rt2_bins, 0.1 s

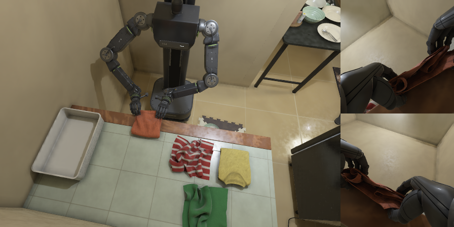R 572 -150 854, 85 39 -34, 37 -1 93, 31, tips 13 21 103, 18 63 105, 4 66 105, -10 61 102, -23 63 92. L 578 -34 858, 91 -17 -37, -37 1 -93, 29, tips 13 -22 104, 18 -63 105, 3 -63 105, -11 -60 102, -23 -62 92. Base. Camera 1088 97 1909, -46 -5 -89, -15 99 2

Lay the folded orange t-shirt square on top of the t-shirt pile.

0 128 128 129 128 128 128 151 128 128 128 128 129 129 128 129 128 128 127 128 128 128 129 128 128 129 128 128 128 255 127 129 129 128 128 128 128 128 128 128 128 128 128 129 128 128 128 128
